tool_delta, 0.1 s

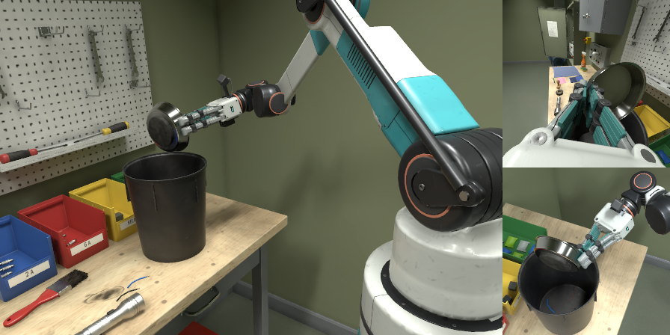R -187 265 1038, -81 20 -55, -53 15 83, 7. Camera 658, -1 35 93, 100 3 0

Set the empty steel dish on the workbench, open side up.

R499502483495484494493
